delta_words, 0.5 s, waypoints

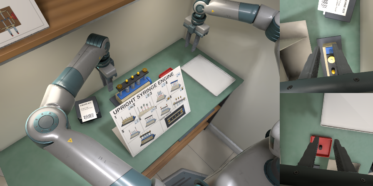R 287 757 829, 0 100 0, 64 0 -77, 38. L -154 736 537, 0 100 1, -65 0 76, 32. Base. Camera 977, 0 83 56, 100 0 0

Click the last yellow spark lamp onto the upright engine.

R right 0 L left 85 near 86 tipaway 0 B500500500
